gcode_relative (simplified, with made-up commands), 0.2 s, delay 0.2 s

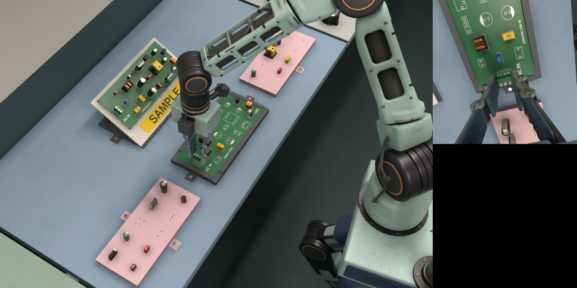R 491 -7 62, -1 0 -100, -98 18 1, 22. Base. Camera 172 693 1158, 21 -55 -81, -93 -36 0

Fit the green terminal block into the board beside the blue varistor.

G91 G1 X-0.2 Y0.0 Z-7.8 A0.0 B0.0 C0.0 S14.1
